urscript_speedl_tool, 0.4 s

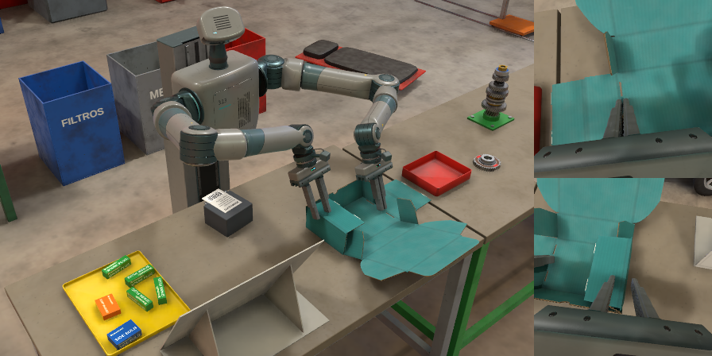R 163 1172 1481, 29 92 -26, -77 6 -64, 38. L 380 1247 1607, 24 93 -27, -78 1 -63, 4. Base. Camera 1266, 0 57 82, 100 1 0

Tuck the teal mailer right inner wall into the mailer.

speedl(in_tool([0.027, -0.004, -0.046, 0.11, 0.02, 0.04]), a=5) # right
rq_move(174) # right
speedl(in_tool([0.009, -0.002, 0.000, -0.05, 0.02, 0.00]), a=5) # left
rq_move(254) # left
set_base([-0.001, 0.000, 0.002])
